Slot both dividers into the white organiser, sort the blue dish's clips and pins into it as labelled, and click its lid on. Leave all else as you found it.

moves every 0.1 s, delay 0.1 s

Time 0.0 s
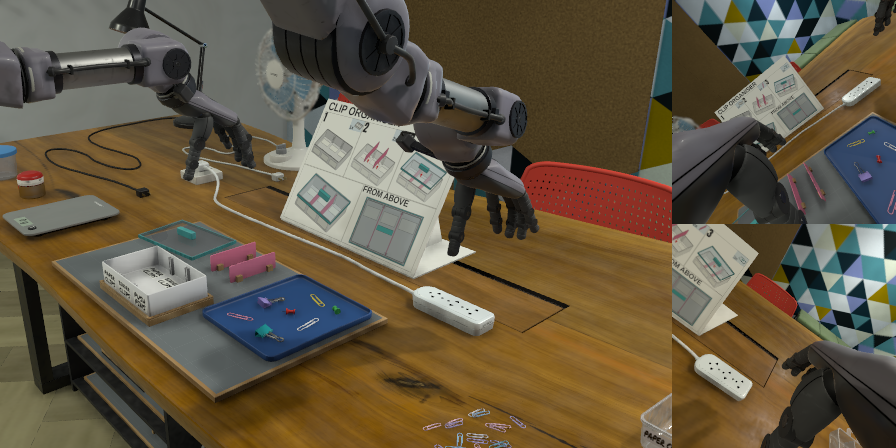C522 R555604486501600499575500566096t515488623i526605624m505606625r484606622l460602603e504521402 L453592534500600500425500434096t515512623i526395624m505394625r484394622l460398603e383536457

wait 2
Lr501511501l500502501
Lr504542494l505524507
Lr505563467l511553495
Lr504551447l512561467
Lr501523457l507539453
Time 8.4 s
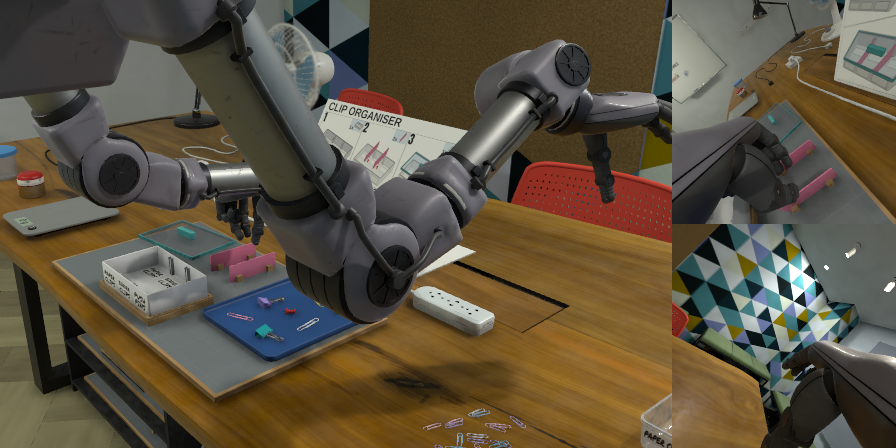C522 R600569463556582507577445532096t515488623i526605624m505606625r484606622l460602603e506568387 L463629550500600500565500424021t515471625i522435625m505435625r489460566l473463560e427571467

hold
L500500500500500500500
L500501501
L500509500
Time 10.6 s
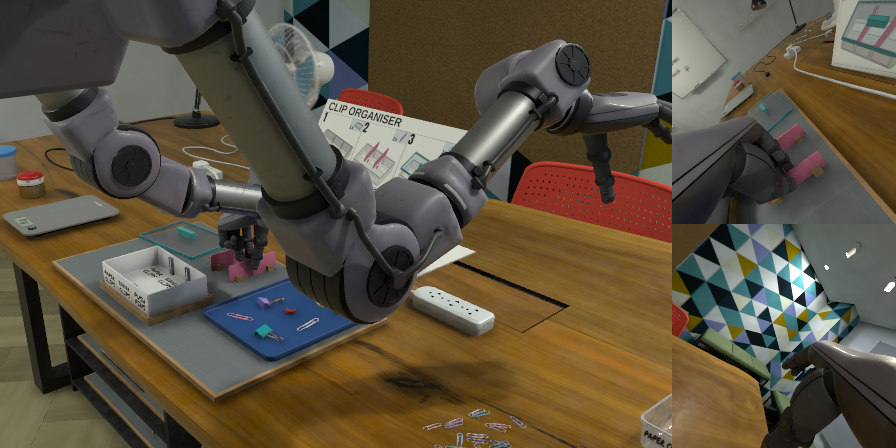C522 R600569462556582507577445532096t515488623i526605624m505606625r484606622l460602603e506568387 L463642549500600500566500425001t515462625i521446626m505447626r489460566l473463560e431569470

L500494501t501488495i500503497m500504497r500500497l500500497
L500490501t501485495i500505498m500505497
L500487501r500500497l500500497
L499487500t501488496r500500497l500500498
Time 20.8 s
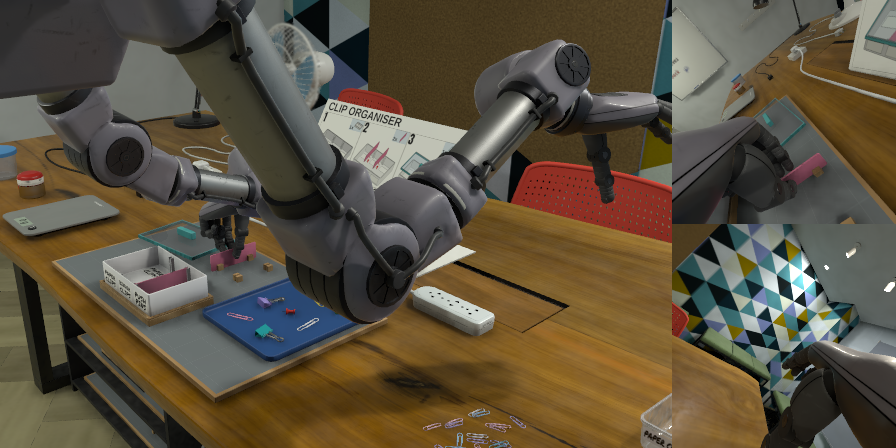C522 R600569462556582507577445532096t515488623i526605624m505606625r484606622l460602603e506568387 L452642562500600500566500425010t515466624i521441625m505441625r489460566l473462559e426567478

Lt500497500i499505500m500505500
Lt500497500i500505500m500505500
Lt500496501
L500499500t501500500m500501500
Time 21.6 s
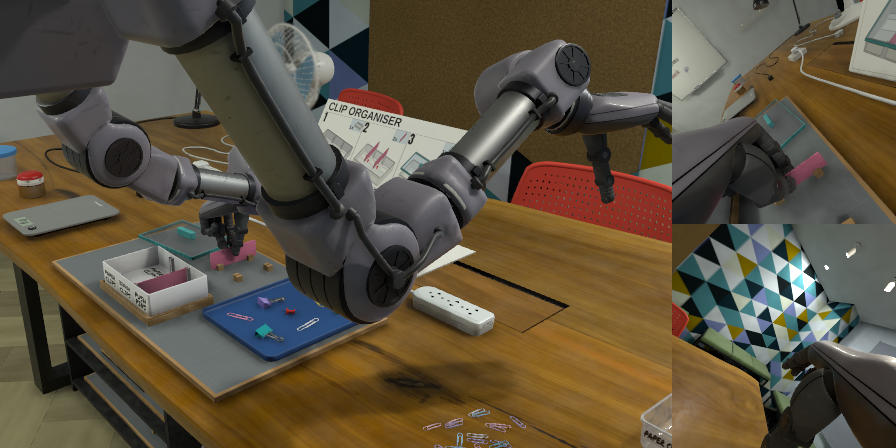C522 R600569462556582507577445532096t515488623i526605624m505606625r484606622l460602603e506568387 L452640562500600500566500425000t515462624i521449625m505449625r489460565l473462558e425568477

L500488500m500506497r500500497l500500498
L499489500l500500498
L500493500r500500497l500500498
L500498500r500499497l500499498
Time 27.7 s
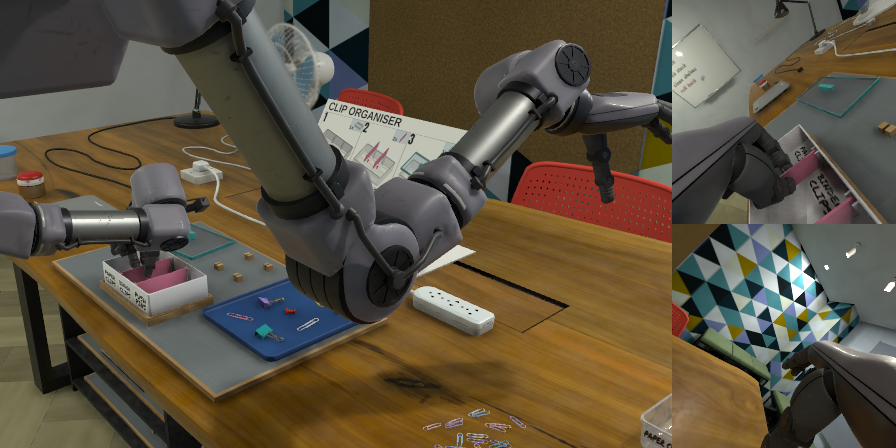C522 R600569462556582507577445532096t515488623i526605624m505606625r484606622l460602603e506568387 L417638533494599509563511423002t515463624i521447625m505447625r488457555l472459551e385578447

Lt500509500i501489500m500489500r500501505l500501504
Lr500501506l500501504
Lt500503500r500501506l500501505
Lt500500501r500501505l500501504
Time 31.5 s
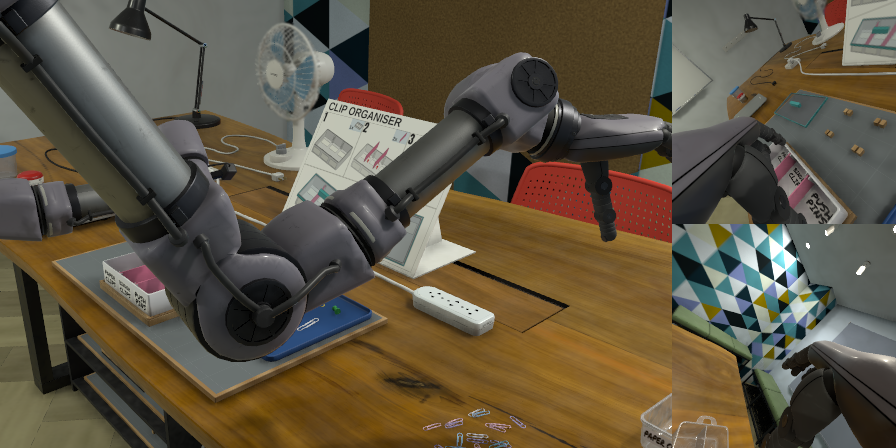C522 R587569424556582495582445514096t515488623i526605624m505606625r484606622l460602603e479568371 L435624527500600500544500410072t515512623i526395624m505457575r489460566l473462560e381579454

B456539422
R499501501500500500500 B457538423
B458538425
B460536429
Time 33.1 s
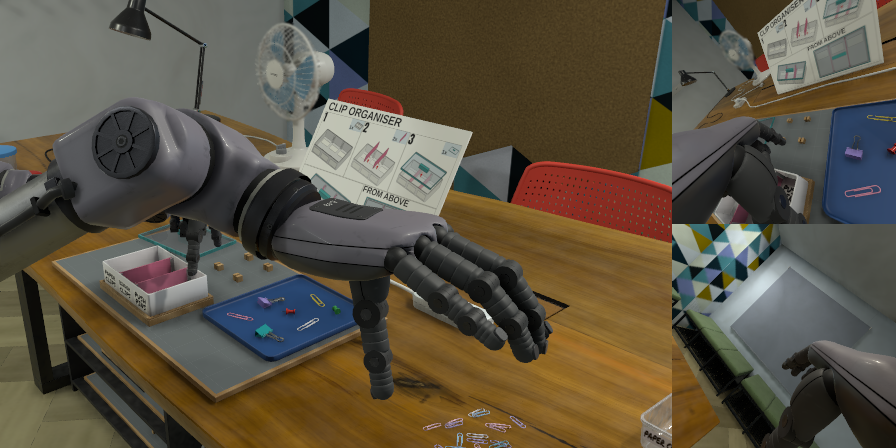C522 R522569349545582466578445469096t515488623i526605624m505606625r484606622l460602603e403568361 L447624516500600500490500400072t515512623i526395624m505457575r489460566l473462560e363579483

hold
hold
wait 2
L508503498t500492501i500505501
L517506497t500488501i499509501
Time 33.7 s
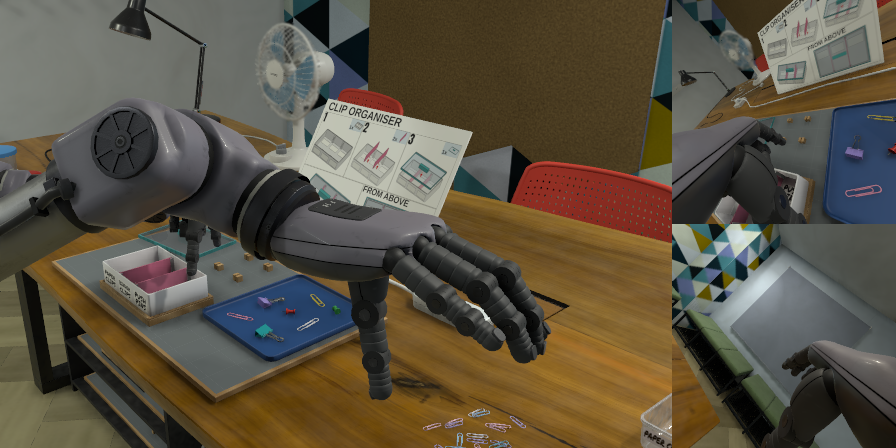C522 R522569350545583466578445469096t515488623i526605624m505606625r484606622l460602603e403568361 L447624517500600500490500400071t515512623i526395625m505457575r489460566l473462560e363579483

L526507495500501500500t500486501i499511501
L531508494t500488497i499510500
L538510493500501500500t500489491i499510495
L541511492500501500500t500489487i499511491
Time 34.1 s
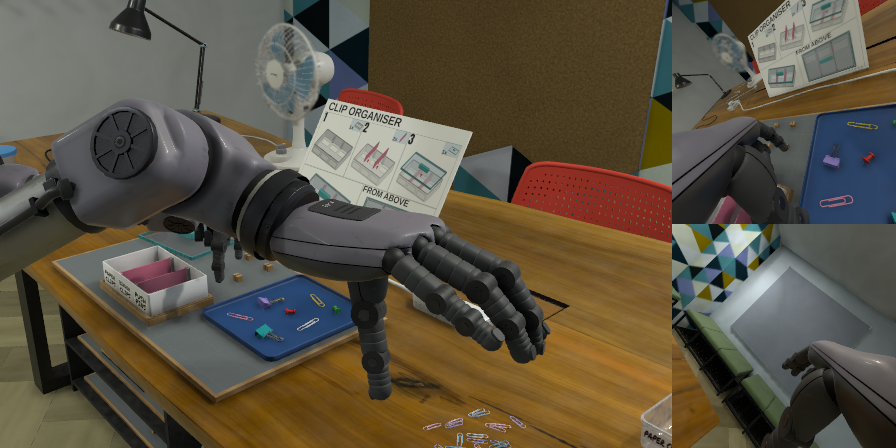C522 R522569350545582466577445469096t515488623i526605624m505606625r484606622l460602603e403568361 L459628514499600500489500401048t516495623i525409626m505457575r489460566l473462560e373579480

L541512492500502499500t500490487i500510487
L537512493t500490492i500509488
L529514494t500490497i500509493
L523515495t500490499i499510497
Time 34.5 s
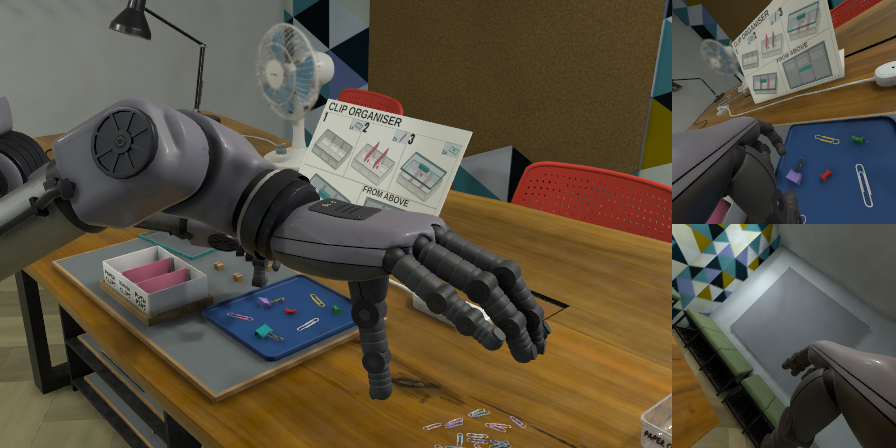C522 R522569350545582466577445469096t515488623i526605624m505606625r484606622l460602603e403568361 L476633511500600500487500401027t516482609i524423611m505457575r489460566l473462560e390576476

L513516497500501500500t500495500i499510500
L506516499i500505500
L501510500i500505500
Li500504500
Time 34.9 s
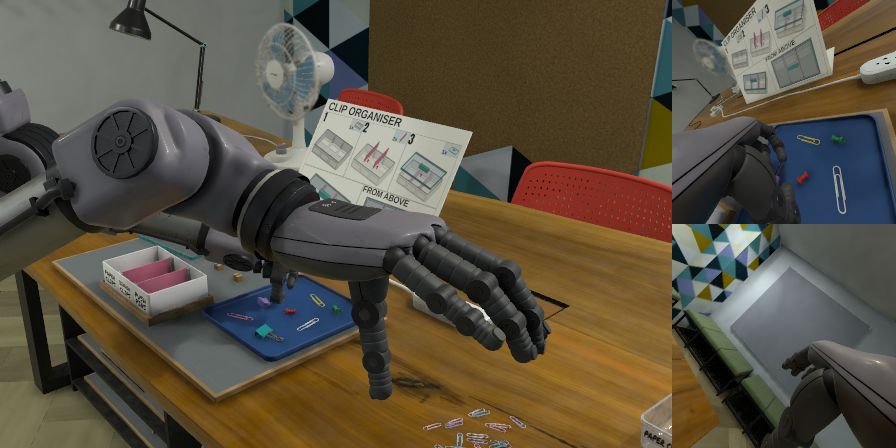C522 R522569350545582466577445469096t515488623i526605624m505606625r484606622l460602603e403568361 L481640510499600500486500401015t516475608i523433610m505457575r489460566l473462560e399573475

Lt500499500
Lt500497500
L501501500t500500499
L503507500500499500500t500497499i500503498m500500499r500500499l500500499
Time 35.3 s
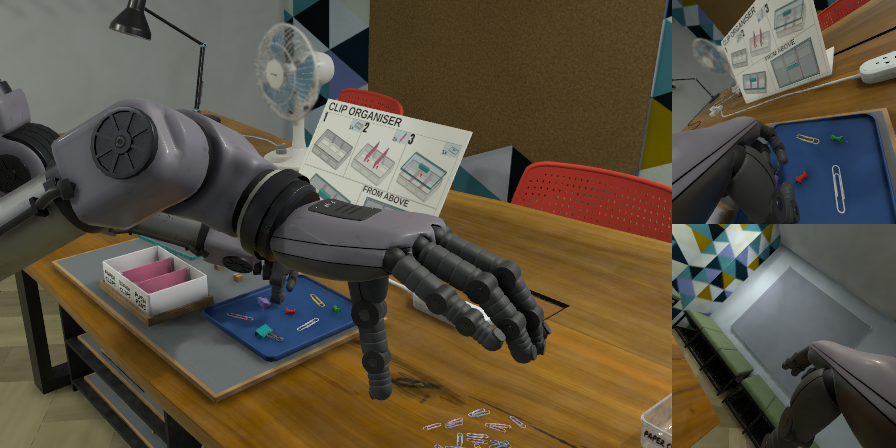C522 R522569350545583466578445469096t515488623i526605624m505606625r484606622l460602603e403568361 L481640510500600500487500401012t516473609i522437610m505457575r489460566l473462560e399573475

L505513500500498499500t500499500i500500499r500500501l500501500
L504516500t500501500
L502516500500499500500t500498500i500501500r500500499l500500499
L500514500t500495499i499505499m500500497r500500497l500500497
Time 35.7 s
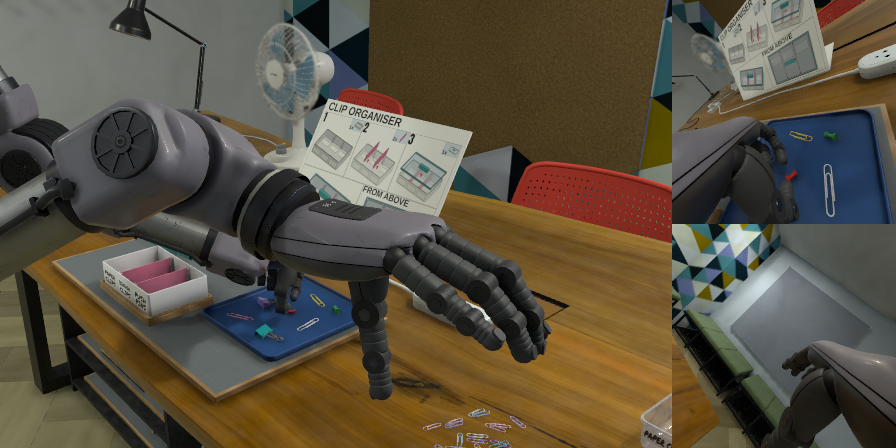C522 R522569350545582466577445469096t515488623i526605624m505606625r484606622l460602603e403568361 L483646510500600500488500401011t516473608i522437609m505457574r489460566l473463560e402571475

L500509500t500495498i499505498
L500504500t499500500i500497501m500500501r500500501l500500501
Lt500502501
L500500500
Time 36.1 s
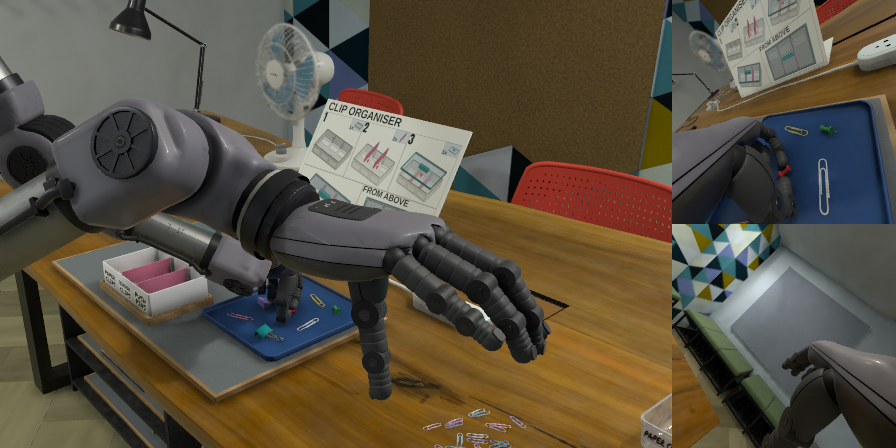C522 R522569350545582466578445469096t515488623i526605624m505606625r484606622l460602603e403568361 L483649510500600500489500401006t515469607i522439608m505457572r489460564l473463558e405570475

Lt500501501
Lt500498501i500501501
Lt500494500i500504500
Lt500495500i500505500
Li500505500
Lt500498500i500505500
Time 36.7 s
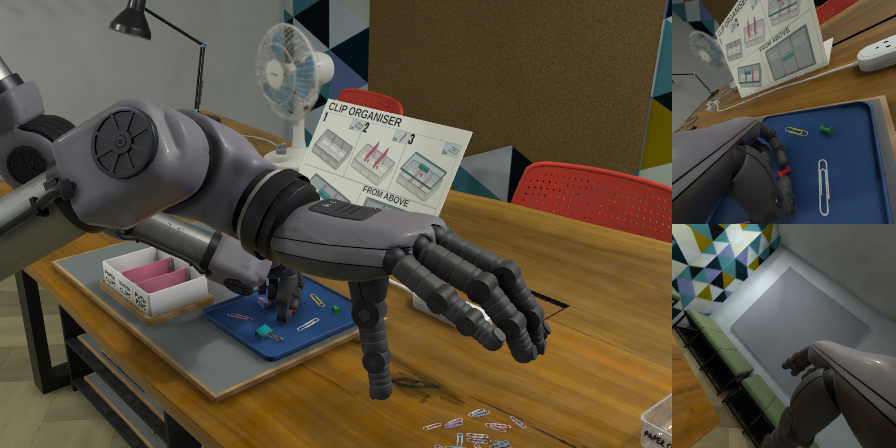C522 R522569350545583466578445469096t515488623i526605624m505606625r484606622l460602603e403568361 L483649510500600500489500401003t516466608i522440609m505457574r489460566l473462559e405570475

Li500504500
Lt500502500i500501500
Lt500500499i500501499m500500499
Lt501498498i500503498m500500497r500500497l500500498
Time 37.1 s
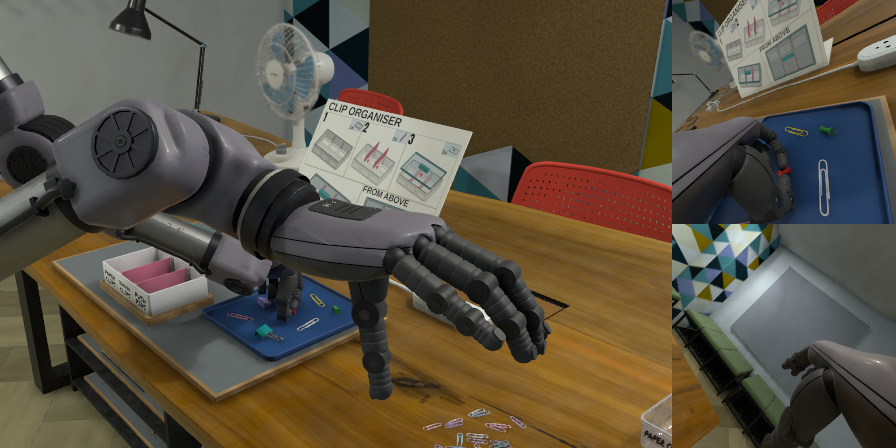C522 R522569350545583466578445469096t515488623i526605624m505606625r484606622l460602603e403568361 L483649510500600500489500401000t515465608i522444610m505457574r489460566l473462559e405570475

L500497500
L500493500t501496499i500503499m500500497r500500497l500500497
L500491500t500497500m500500497r500500497
L500490500t500496500i500503499m500500497l500500498
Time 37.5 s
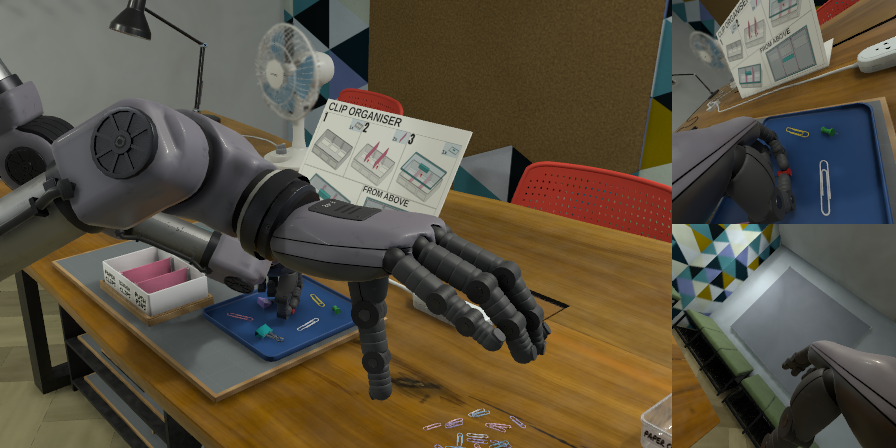C522 R522569350545583466578445469096t515488623i526605624m505606625r484606622l460602603e403568361 L483648510500600500489500401000t516464607i522445608m505457571r489460563l473462557e404570475

L500489500i500504498m500500497r500500497l500500498
L500490500m500500497r500499497l500500498
L500494500t501496499i500505498m500500497l500499498
Lm500500497r500499498l500499498
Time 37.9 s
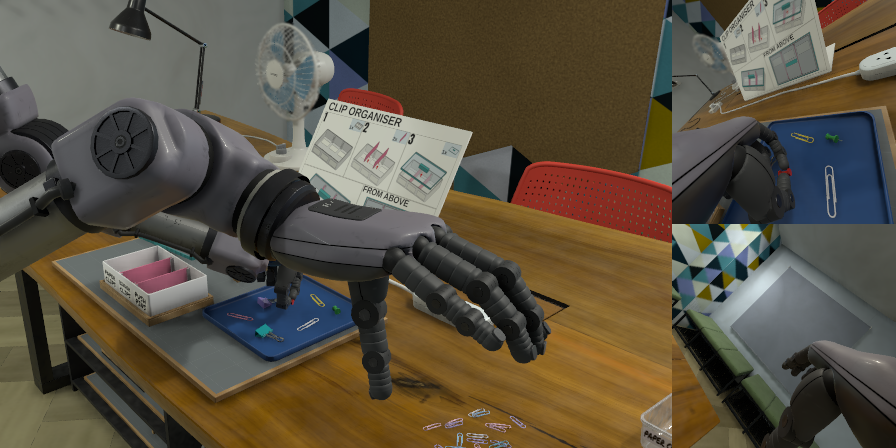C522 R522569350545583466578445469096t515488623i526605624m505606625r484606622l460602603e403568361 L483643510500600500489500401000t516463608i522445609m505457567r488459559l473462554e402571475

Lr500499498l500499498
hold
L500499500m500499499r500499499l500499499
L496493501500502500500
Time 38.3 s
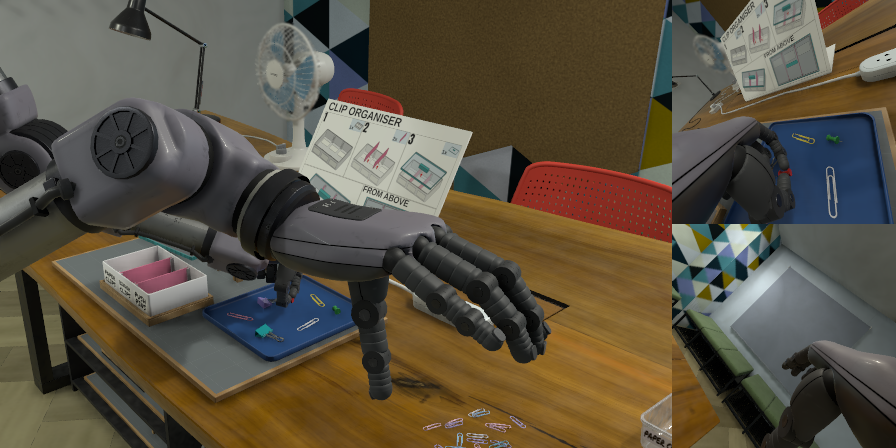C522 R522569350545583466578445469096t515488623i526605624m505606625r484606622l460602603e403568361 L483643510500600500489500401000t516463608i522445610m505457564r488458557l473461552e402571475

L489486502501505501500
L479485504503510501500
L472486505504514501500
L468489506505516501500
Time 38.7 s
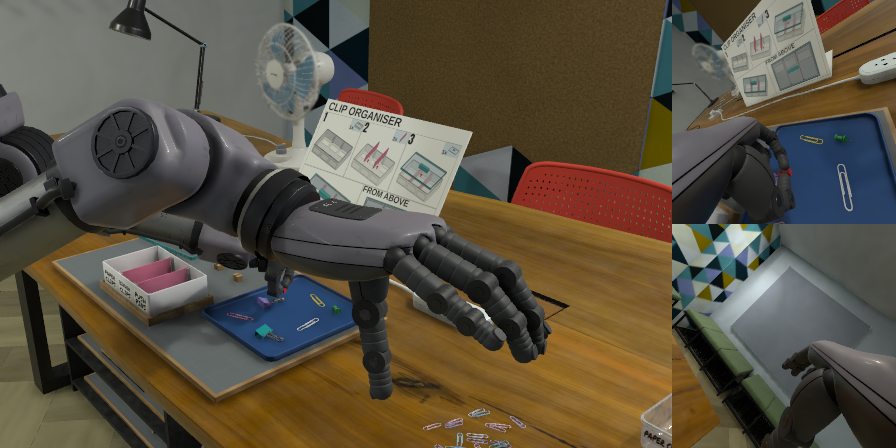C522 R522569350545583466578445469096t515488623i526605624m505606625r484606622l460602603e403568361 L478638511500600502481502402000t516463608i522445610m505456563r488457556l472461552e393575475

L469491506505517500500
L471492505505517500500
L472494505505517500500
L472495505505517499500
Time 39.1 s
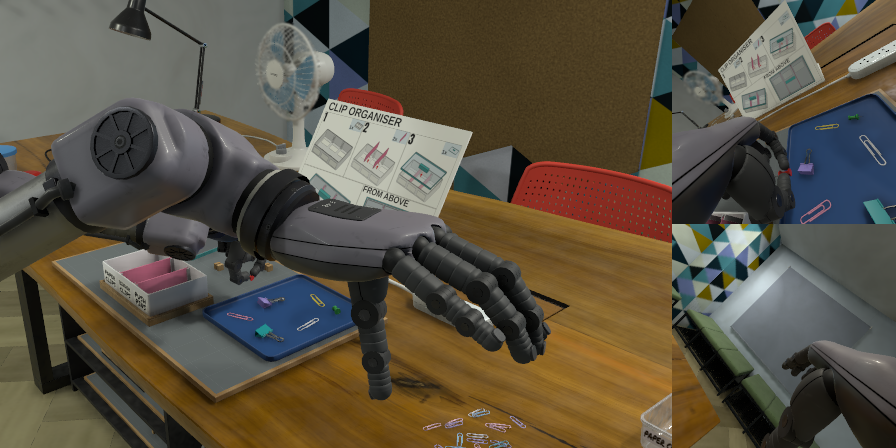C522 R522569350545583466578445469096t515488623i526605624m505606625r484606622l460602603e403568361 L465633513500600510457509410000t516463608i522445610m505456563r488457556l472461552e373579478

L471496505505517499500
L471497505505517499500
L471497505505518498500
L468498506504517498500
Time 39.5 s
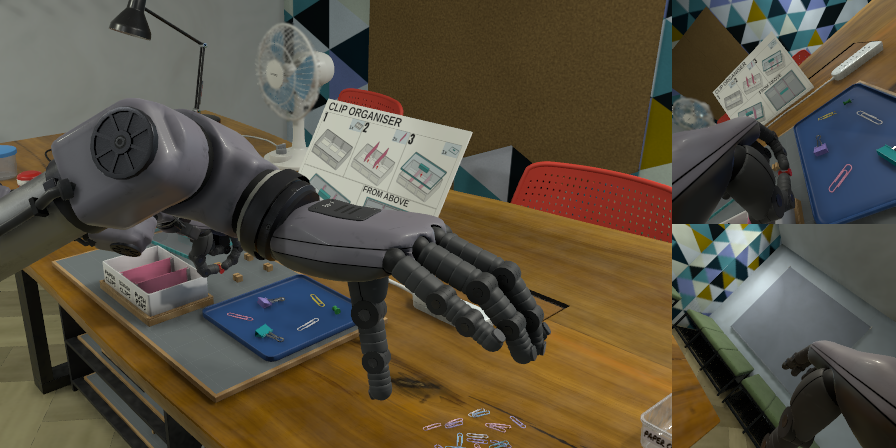C522 R522569350545583466578445469096t515488623i526605624m505606625r484606622l460602603e403568361 L452631516505598517435516425000t516463608i522445610m505456563r488457556l472461552e353578483

L466500507504516498500
L467507507503515498500
L471514506503512498500
L483521503501507498500
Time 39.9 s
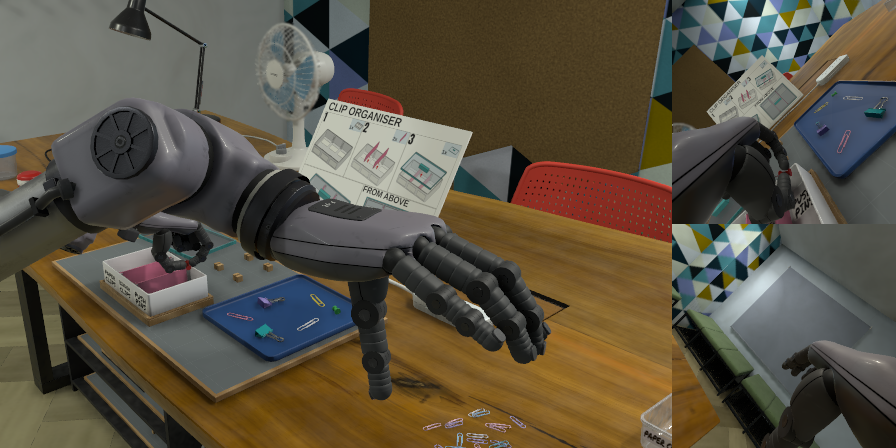C522 R522569350545583466578445469096t515488623i526605624m505606625r484606622l460602603e403568361 L438632519512597521420522445000t516463608i522445610m505456563r488457556l472461552e333571493

L495523500
L501520500500500500500
L501514500
L499508500
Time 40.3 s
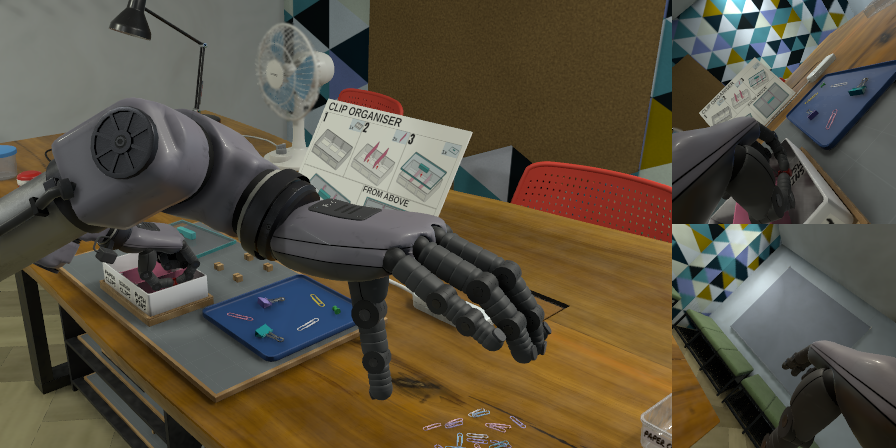C522 R522569350545582466578445469096t515488623i526605624m505606625r484606622l460602603e403568361 L434641520515596522417524450000t516463608i522445610m505456563r488457556l472461552e331570495

hold
hold
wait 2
L500501500t500497499i500504498m500499499l500499499
Lt500499499i500501499m500500499l500500499
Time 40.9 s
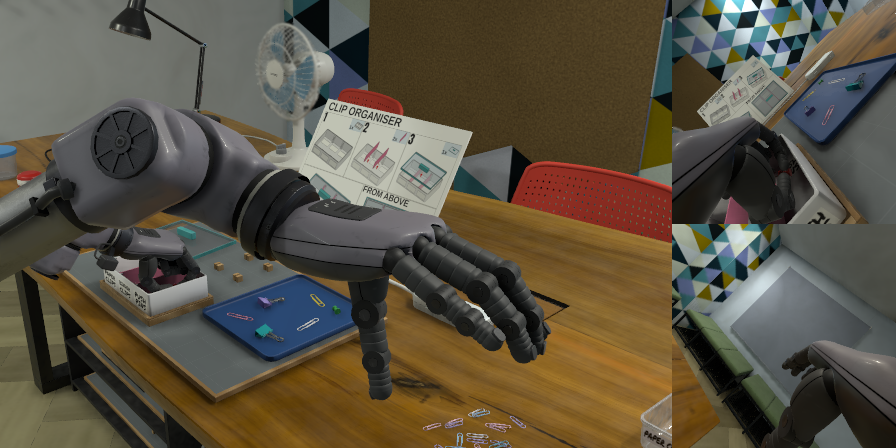C522 R522569350545583466578445469096t515488623i526605624m505606625r484606622l460602603e403568361 L434643520515596522417524450000t516463608i522445610m505456563r488457556l472461552e332570494

L501500500t500501500i500499500m500501500l500501500
L501499500m500501501l500501501
L500498500t500501500i500499500
L500497500t500502500i500498500
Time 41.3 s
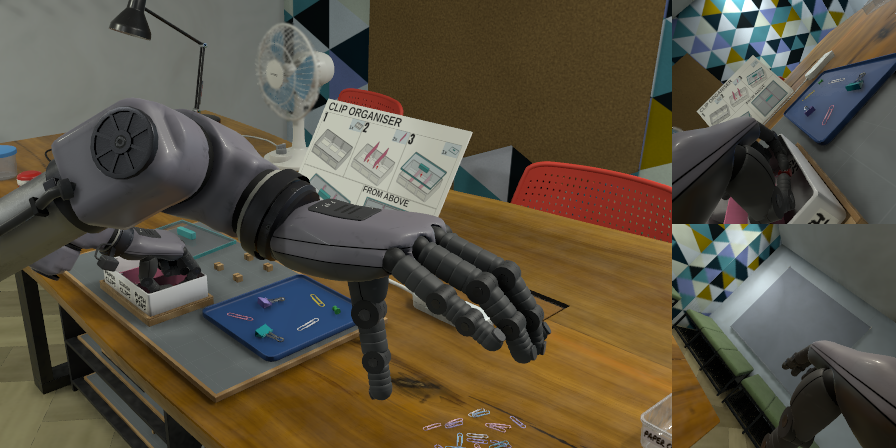C522 R522569350545583466578445469096t515488623i526605624m505606625r484606622l460602603e403568361 L434643520515596522417524450000t515464608i522444610m505456563r488457556l473461551e332570494

L500491500t500505500i500495500m500500504r500502504l500501503
L500483500t500507500i501493500m500500506r500501505l500501505
L503476498499498500500t500505500m500500506r500501505
L509474494499495501500m500500506r500501505l500501504
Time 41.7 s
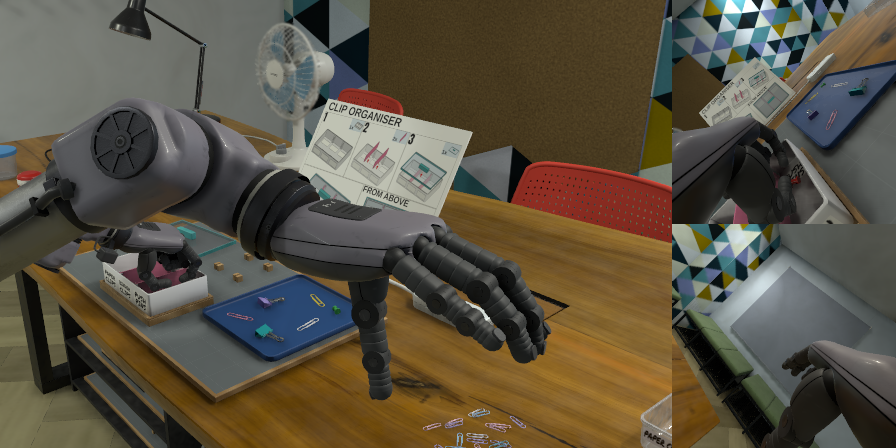C522 R522569350545583466578445469096t515488623i526605624m505606625r484606622l460602603e403568361 L434638519515596521417524450006t515468608i522440610m505456567r488459559l473462554e330569495

L521483486498490502500m500500505r500501505l500500503
L530496480496486502500
L532503478495484502500
L529505480495484503500l500500501
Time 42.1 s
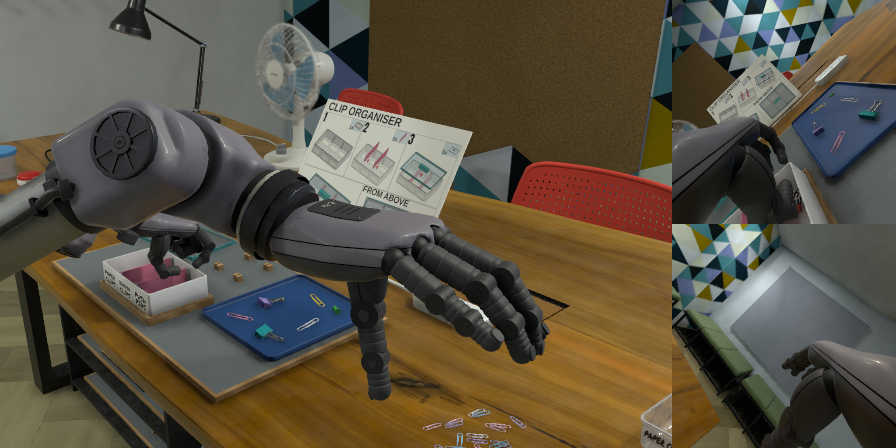C522 R522569350545582466577445469096t515488623i526605624m505606625r484606622l460602603e403568361 L442632514511598519424520438010t515471608i522437610m505457574r489460565l473462559e338574486

L526506483495484503500
L525506484495484502500
L525506484495484501500
L525507484495484501500
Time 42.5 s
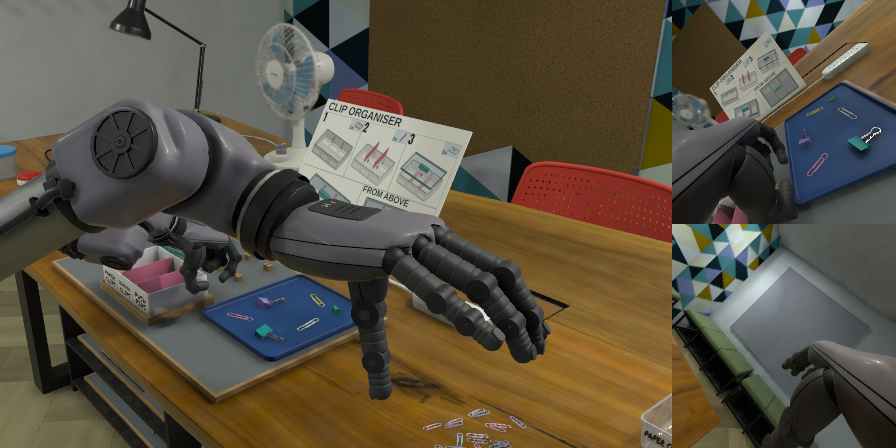C522 R522569350545582466577445469096t515488623i526605624m505606625r484606622l460602603e403568361 L454634506503599513441512420010t515471608i522437610m505456574r489460566l473462560e357579474

L526507483495484501500
L526507482495484500500
L526507482495485500500
L524506484496488500500
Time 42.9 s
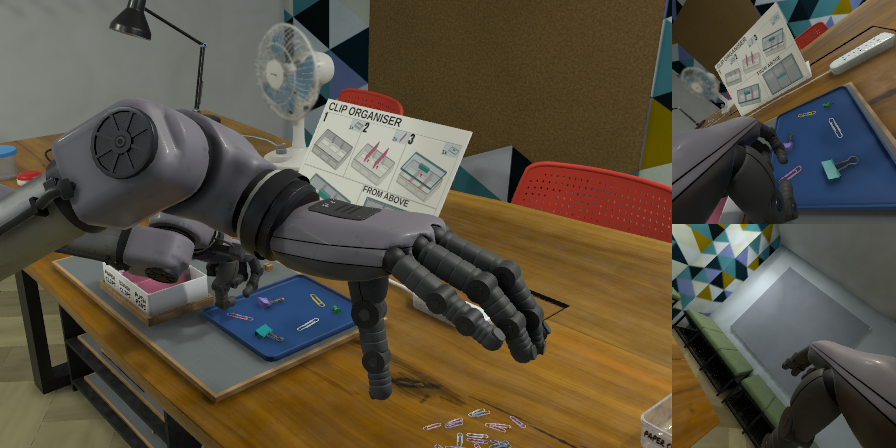C522 R522569350545582466577445469096t515488623i526605624m505606625r484606622l460602603e403568361 L465638498500600505463505407010t515471608i522437610m505456574r489460566l473462560e375578467

L520504487497492500500
L515503490498494499500
L508501494
L502500498499499500500
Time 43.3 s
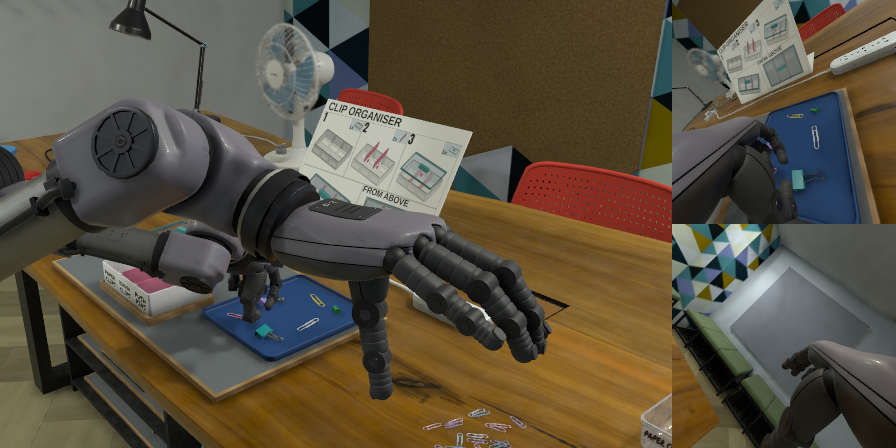C522 R522569350545582466577445469096t515488623i526605624m505606625r484606622l460602603e403568361 L474640492500600501476501403010t515471608i522437610m505456574r489460566l473462560e387576463

L500500500
hold
L501501500500501500500
L504507499500502500500
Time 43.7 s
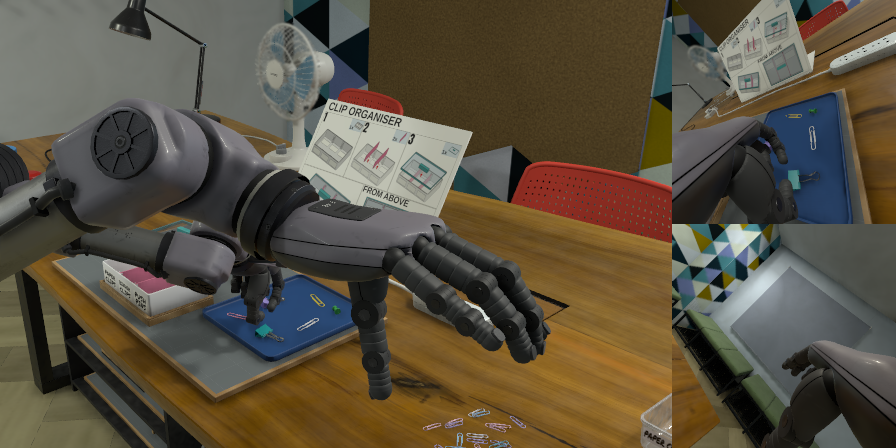C522 R522569350545583466578445469096t515488623i526605624m505606625r484606622l460602603e403568361 L475640491500600500477500403010t515471608i522437610m505456574r489460566l473462560e389575463

L507514498500503500500
L507517498500503500500
L505517498500502500500
L503515499
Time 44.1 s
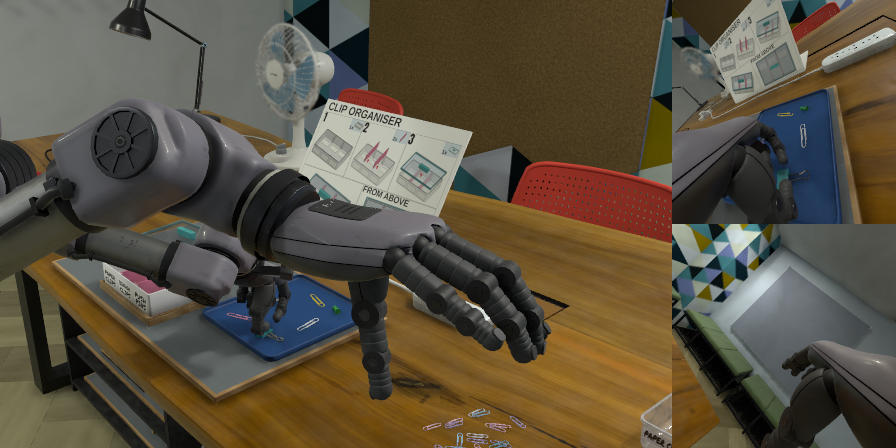C522 R522569350545582466577445469096t515488623i526605624m505606625r484606622l460602603e403568361 L477645491500600500474500403010t515471608i522437610m505456574r489460566l473462560e392575464

L501510500
L500504501
hold
L499501500
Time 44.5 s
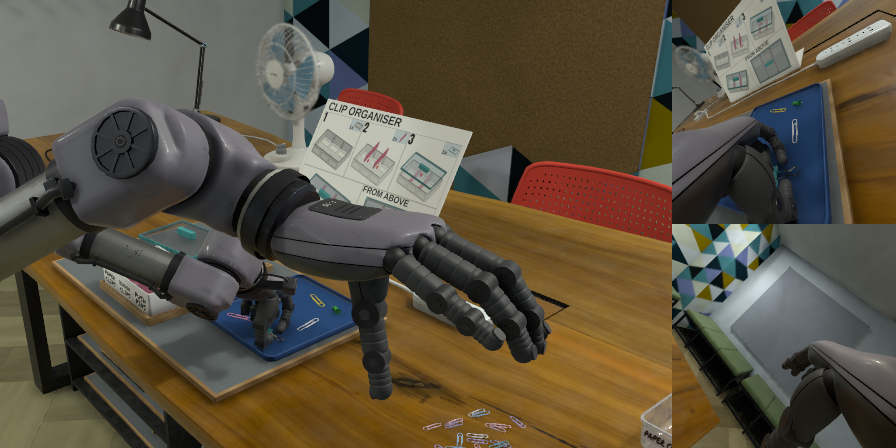C522 R522569350545582466577445469096t515488623i526605624m505606625r484606622l460602603e403568361 L478649490500600500473500404010t515471608i522437609m505456574r489460566l473462560e394574464

Li500499500
Lt500498500i500501500
Lt500495500i500504500
hold
Li500504500
Lt500498500i500504500
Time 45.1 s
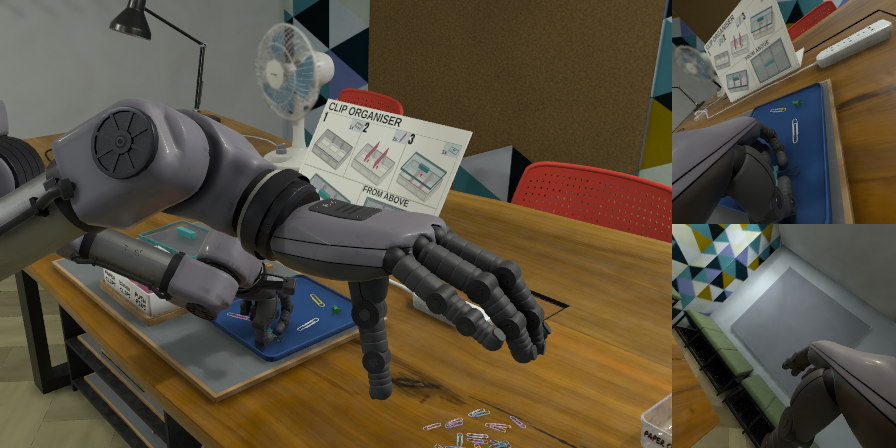C522 R522569350545583466578445469096t515488623i526605624m505606625r484606622l460602603e403568361 L478649490500600500473500404004t515467608i522441609m505456574r489460566l473462560e394574464

Li500504501
Lt500498501i500504501
Lt500502500i500499500
Lt500499499i500501499l500500499
Lt501497498i500503498m500500497r500500498l500500498
